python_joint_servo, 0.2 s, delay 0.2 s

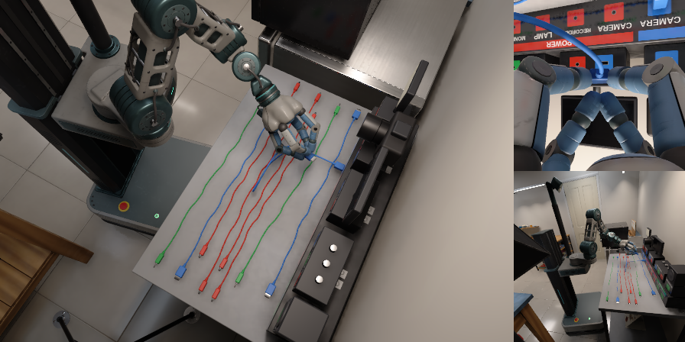R joints 28 -79 19 136 58 4 18, 614 -31 164, 75 -42 -51, 66 44 61, 13, tips 0 -22 156, 23 0 156, 0 10 151, -8 0 150. Torso joints 563. Base. Camera 588 -470 1035, -9 37 -93, 96 27 2
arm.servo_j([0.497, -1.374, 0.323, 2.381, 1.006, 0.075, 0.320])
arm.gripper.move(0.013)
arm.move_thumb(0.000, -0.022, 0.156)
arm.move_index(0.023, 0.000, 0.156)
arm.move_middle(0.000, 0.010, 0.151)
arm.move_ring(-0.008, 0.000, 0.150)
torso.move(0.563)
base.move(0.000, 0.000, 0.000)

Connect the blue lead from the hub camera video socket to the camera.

arm.servo_j([0.535, -1.359, 0.400, 2.273, 0.873, -0.145, 0.127])
arm.gripper.move(0.000)
arm.move_thumb(0.000, -0.001, 0.145)
arm.move_index(-0.012, 0.000, 0.134)
arm.move_middle(0.000, -0.009, 0.138)
arm.move_ring(0.010, 0.000, 0.137)
torso.move(0.564)
